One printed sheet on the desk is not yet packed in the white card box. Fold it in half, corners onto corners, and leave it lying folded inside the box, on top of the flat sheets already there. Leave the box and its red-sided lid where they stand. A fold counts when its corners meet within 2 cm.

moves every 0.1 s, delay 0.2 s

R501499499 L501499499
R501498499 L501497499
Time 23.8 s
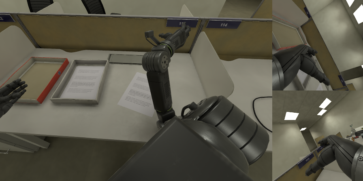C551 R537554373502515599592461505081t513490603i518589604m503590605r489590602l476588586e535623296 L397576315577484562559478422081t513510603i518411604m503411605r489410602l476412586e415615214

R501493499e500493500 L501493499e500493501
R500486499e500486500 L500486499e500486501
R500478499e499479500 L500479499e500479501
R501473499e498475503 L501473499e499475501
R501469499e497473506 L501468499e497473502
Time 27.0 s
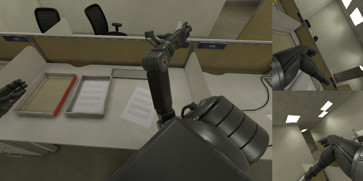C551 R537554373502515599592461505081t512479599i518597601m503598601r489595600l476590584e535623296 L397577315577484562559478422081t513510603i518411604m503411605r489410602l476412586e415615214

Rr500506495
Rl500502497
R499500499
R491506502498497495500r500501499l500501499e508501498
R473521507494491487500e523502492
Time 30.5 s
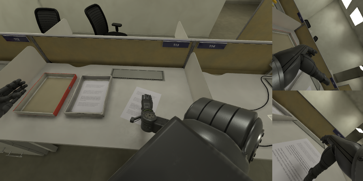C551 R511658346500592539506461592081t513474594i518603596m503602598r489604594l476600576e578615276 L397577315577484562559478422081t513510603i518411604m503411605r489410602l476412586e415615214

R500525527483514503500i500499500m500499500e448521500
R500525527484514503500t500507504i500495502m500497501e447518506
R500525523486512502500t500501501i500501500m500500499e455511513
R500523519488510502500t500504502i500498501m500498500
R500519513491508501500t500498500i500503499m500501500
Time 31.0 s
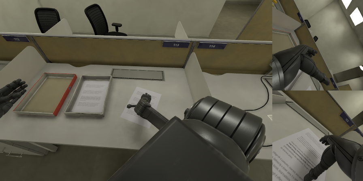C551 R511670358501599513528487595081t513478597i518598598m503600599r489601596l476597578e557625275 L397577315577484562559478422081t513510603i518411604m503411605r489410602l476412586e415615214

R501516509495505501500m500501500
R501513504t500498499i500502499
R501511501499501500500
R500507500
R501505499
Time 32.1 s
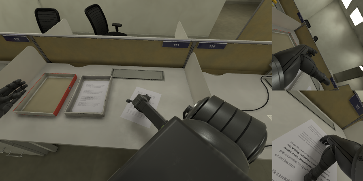C551 R511681364500600500539500592081t513479597i518600598m503601598r489601596l476597578e546626281 L397577315577484562559478422081t513510603i518411604m503411605r489410602l476412586e415615214

Ri500487506m500487506r500488504l501490507
Rt500512505i500485505m500486505r500489502l501491506
R501504498t500514504i500486503m500485503r500489501l501491505
R501503498t500514503m500487502r500487500l500491504
R501503498i501491501m500489502r500494500l500492503
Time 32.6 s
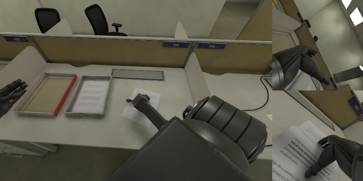C551 R511680365501600501539499592081t512486602i517588604m503593603r490585602l477584588e547626282 L397577315577484562559478422081t513510603i518411604m503411605r489410602l476412586e415615215

Rt501508501m500490501r500495500l500498501
R501503499i500495500m500487501r500497500l500497501
R501502498t501507501i500495500m500487501
R501502498t501507501i500495500m500494501
R501502498t500506500i500495500m500494500
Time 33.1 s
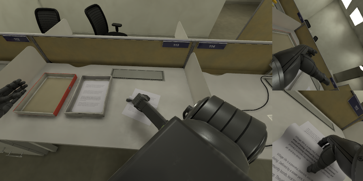C551 R511679365501600501539499592070t512497604i517578605m503581605r490574602l477576591e547626281 L397577315577484562559478422081t513510603i518411604m503411605r489410602l476412586e415615214

Rt500505500m500495500
R501501499t500505500
Ri500497500m500499500r500496500l500496500
R501501499500500500500t500510500i500494500m500497500r500495500l500495500
Rt501516499i500490500m500495500r500495500l500495500
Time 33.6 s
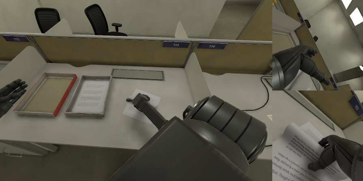C551 R511679364500600500539500592058t513503604i517573605m503574605r490573602l477574592e547626281 L397577315577484562559478422081t513510603i518411604m503411605r489410602l476412586e415615214

Rt501516499r500496500l500497500
Rt501511499i500493499m500495500r500495500l500496500
Ri500494500m500495500r500493500l500493500
Rt499500500m500495500r500493500l500493500
Rr500494500l500494500
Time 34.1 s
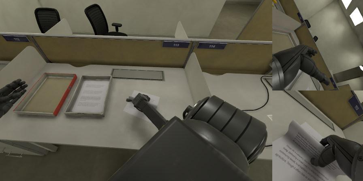C551 R511679364500600500539500592035t513519604i517563605m503569605r490565602l477567592e547626281 L397577315577484562559478422081t513510603i518411604m503411605r489410602l476412586e415615214

Rt500498501m500497501r500496500
Rr500497500l500497500
R501499499t500500501i500498500m500498500
R501498499500499500500t500503500i500496500m500497500r500498500l500498500
R501496499501498500500r500498500l500498500
R501490498502497499500t500504500i500496500m500497500r500497500l500497500
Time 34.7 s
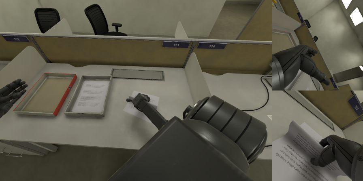C551 R511679364500600500539500592031t513518604i517560605m503563605r490557602l477559592e547626281 L397577315577484562559478422081t513510603i518411604m503411605r489410602l476412586e415615214

R500483497504495499500t500504500i500497500m500497500r500497500l500497500e503501492
R500475496507492498500t500503499i500497499r500497500l500497500e502502485
R500469496509490498500t500504499i500497499m500497499r500497500l500497500
R498464495512488497500i500497499r500497500l500497500
R498461495515486497500i500498500m500498500
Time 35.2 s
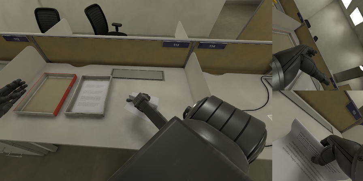C552 R511674363502600505533495594022t513523604i517555605m503559605r490554602l477555592e549626278 L397577315577484562559478422081t513510603i518411604m503411605r489410602l476412586e415615214

R494459496516485497500
R490458498516484498500
R483457500515484498500t500501500i500499500m500499500r500499500l500499500
R478457502515483499500m500498500e512495505
R474461503514482501500t500502500i500499500r500499500
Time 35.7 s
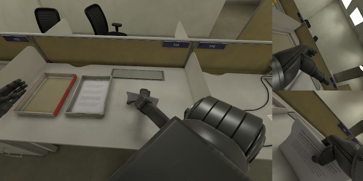C551 R509656363503596526512474596016t513525603i517552605m504557605r490551602l477552592e557625273 L397577315577484562559478422081t513510603i518411604m503411605r489410602l476412586e415615214

R470466504512481502500i500499500r500499500l500499500e512493518
R467473504510480503500i500499500m500499500r500499500e512492525
R464479504508479504500t500501500i500498500m500499500r500499500l500499500
R463484505506479504500t500501500r500499500l500499500
R461485505506478504500m500499500r500499500l500499500
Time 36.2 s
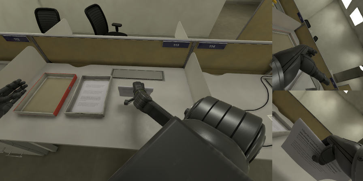C551 R497640365493589545486455588013t513527603i517551605m504555605r490549602l477551592e563622279 L397577315577484562559478422081t513510603i518411604m503411605r489410602l476412586e415615214

R460485504506478505500t500502500i500499500m500499500r500498500l500498500e505487535
R460485504506478505500i500499500e511475550
R461485504505478505500m500499500e514464562
R462486505505478504500t500501500i500499500m500498500r500499500l500499500e510458564
R463486506505478504500t500501500i500499500r500499500e501460557
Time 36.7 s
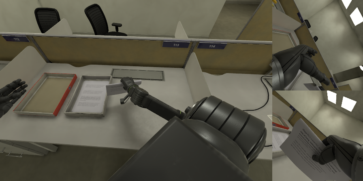C551 R478633368472583548462445575010t513529603i517549605m504553605r490547602l477549592e566617294 L397577315577484562559478422081t513510603i518411604m503411605r489410602l476412586e415615214

R463486506505478504500i500498500l500499500e493465548
R462486505505478504500t500502500m500499500r500499500l500499500e487471540
R462485505505478504500m500499500r500499500l500498500e482476534
R462485506505477504500i500499500r500498500e478479530
R462484506505477504500t500502500i500498500m500498500e474480528
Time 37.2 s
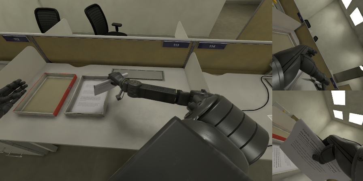C552 R460627370453578542444437554006t513530604i517547605m504551605r490546602l477548592e566601317 L398577315577484562559478422081t513510603i518411604m503411605r489410602l476412586e415615214

R461484506505478504500l500499500e470482525
R461484506505478504500r500499500l500499500e466486522
R460485506505478504500t500502500i500498500m500498500r500498500l500498500e462491517
R460484506505478504500
R460485506505478504500t500502499r500498500l500498500
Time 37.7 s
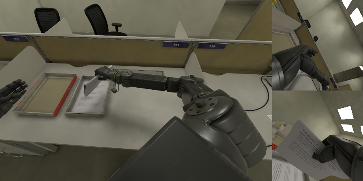C552 R442620373436571529434430527002t513532604i517545605m504549605r490544602l477546592e554593329 L398577315577484562559478422081t513510603i518411604m503411605r489410602l476412586e415615214

R460485506506479504500t500503499i500497499m500498500r500498500l500498500e443505500
R463486505506480504500e440505496
R466488504505482503500e439498496
R474491502503486502500e448492498
R482492501502490501500
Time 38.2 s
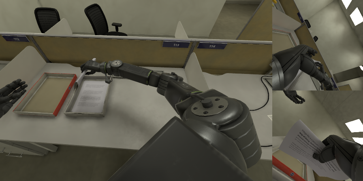C552 R424614376425565512435424498000t513533604i517544605m504547605r490541602l476543592e533593332 L398577315577484562559478422081t513510603i518411604m503411605r489410602l476412586e415615213

R491495500
R497497499501498500500
hold
hold
hold
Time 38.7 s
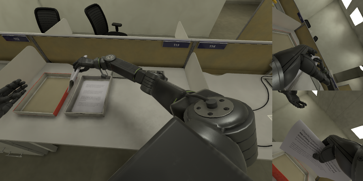C552 R416611376423563502437423486000t513533604i517544605m504546605r490541602l477543592e518590331 L398577315577484562559478422081t513510603i518411604m503411605r489410602l476412586e415615213

hold
R500502499 L501502499
R501507499e496507499 L501507499e500507502
R501513498e497514500 L501514499e499515502
R501520498e498521500 L500520499e499521502
R500526499e496524499 L500526499e500524501
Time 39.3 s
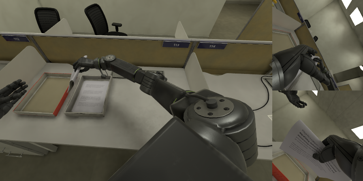C552 R416611377423563503437424486000t513533604i517544605m504546605r490541602l477543592e517590331 L398577315577484562559478422081t513510603i518411604m503411605r489410602l476412586e415615213

R501530499e494526498 L500530499e501526500
R501528499e495526498 L501529499e501526500
R501525499e497525499 L501526499e500525501
R501524499e497524500 L501524499e500525502
R501524499e497524500 L501524499e500525502
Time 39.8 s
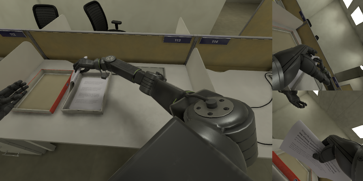C552 R416613376423563502437424486000t513533604i517544605m504546605r490541602l477543592e517591331 L398578315577484562559478422081t513510603i518411604m503411605r489410602l476412586e416615213

R501525499e497524500 L501525499e500525501
R501525499e497524500 L501525499e500525501
R501523498e498524500 L501524499e499524501
R501522498e498524500 L501523499e499524501
R501522499e498524500 L501523499e499524501
